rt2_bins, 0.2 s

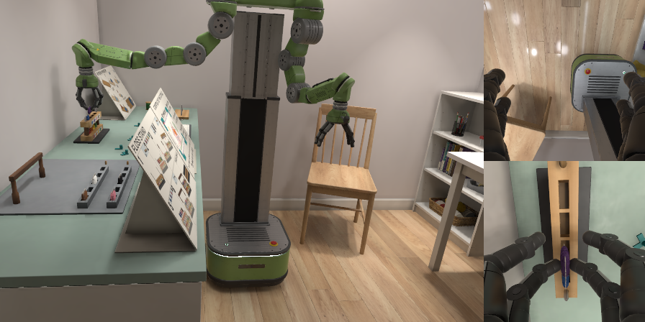R 48 -790 149, -13 0 -99, -2 100 0, 40, tips 18 -28 147, 18 28 147, -18 12 148, -18 -11 147. L 351 294 86, 0 0 -100, 0 -100 0, 126, tips 18 74 147, 18 -74 147, -18 -74 147, -18 74 147. Base. Camera 1786 -316 502, -93 14 -33, 12 99 6

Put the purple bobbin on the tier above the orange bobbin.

0 129 128 126 128 128 128 174 128 128 128 128 128 128 128 128 128 128 128 128 128 128 126 128 128 128 0 128 128 128 128 128 128 128 128 128 128 128 128 128 128 128
